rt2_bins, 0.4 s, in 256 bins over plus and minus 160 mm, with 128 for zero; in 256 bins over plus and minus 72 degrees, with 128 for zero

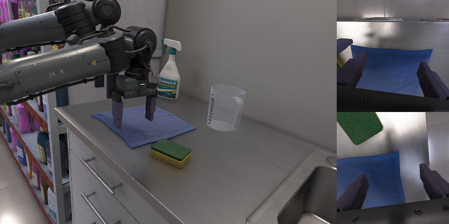R 560 -170 991, 0 0 -100, -99 -12 0, 94. L 513 -66 1052, 0 0 -100, 0 100 0, 94. Base. Camera 290 -687 1255, 55 75 -37, 82 -56 11

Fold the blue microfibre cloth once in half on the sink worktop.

0 128 129 128 128 128 128 110 131 149 123 128 128 167 110 128 128 128
